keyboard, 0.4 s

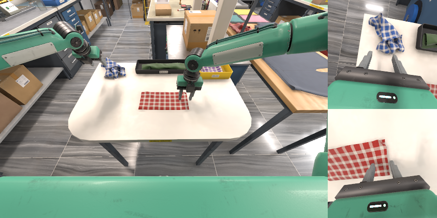R 112 457 430, -5 100 -1, 100 5 0, 44. L -358 369 599, -1 86 50, 100 1 0, 60. Base. Head 0 52. Camera 488, 0 79 61, 100 0 0

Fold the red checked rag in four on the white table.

R> f15 w1
